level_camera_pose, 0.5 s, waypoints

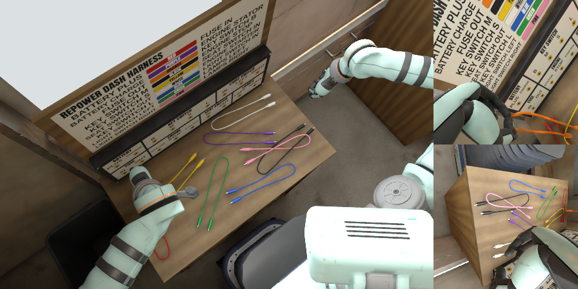R 292 908 489, -9 77 64, -54 50 -68, 11, tips 14 23 90, 15 56 91, 5 37 62. L -175 800 153, -15 98 -10, 55 0 -83, 0, tips 14 -32 91, 16 -43 92, 6 -37 55. Base. Camera 1075, 0 95 31, 100 0 0
R573727372491577564446550432011t500500500i500500500m500500500 L456700288485598490555500417000t500500500i500500500m500500500 B500500500

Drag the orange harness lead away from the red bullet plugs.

R573727372491577564446550432010m500500501 L461700276489599494506495400001t501494497i501505497m500499500
